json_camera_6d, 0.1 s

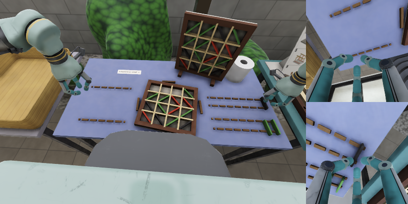R 595 -8 664, 0 54 84, 99 9 -6, 21, tips 0 -18 147, 16 9 147, -16 9 146. L -299 -57 542, 0 54 84, 99 -12 7, 21, tips 0 18 147, 17 -9 147, -16 -9 147. Base. Camera 602, 0 -54 -84
{"right": {"position": [0.595, -0.008, 0.664], "rotation": [0.109, -0.836, 0.538, 0.994, 0.090, -0.061], "gripper": 0.021, "thumb": [0.000, -0.018, 0.147], "index": [0.016, 0.009, 0.147], "middle": [-0.016, 0.009, 0.146]}, "left": {"position": [-0.299, -0.057, 0.542], "rotation": [-0.141, -0.832, 0.537, 0.990, -0.120, 0.074], "gripper": 0.021, "thumb": [0.000, 0.018, 0.147], "index": [0.017, -0.009, 0.147], "middle": [-0.016, -0.009, 0.147]}, "base": [0.000, 0.000, 0.000]}

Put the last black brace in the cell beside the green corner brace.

{"right": {"position": [0.595, -0.008, 0.666], "rotation": [0.096, -0.837, 0.539, 0.995, 0.079, -0.054], "gripper": 0.020, "thumb": [0.000, -0.018, 0.147], "index": [0.016, 0.009, 0.147], "middle": [-0.016, 0.009, 0.146]}, "left": {"position": [-0.299, -0.057, 0.542], "rotation": [-0.141, -0.832, 0.537, 0.990, -0.120, 0.074], "gripper": 0.021, "thumb": [0.000, 0.018, 0.147], "index": [0.016, -0.009, 0.147], "middle": [-0.016, -0.009, 0.147]}, "base": [0.000, 0.000, 0.000]}
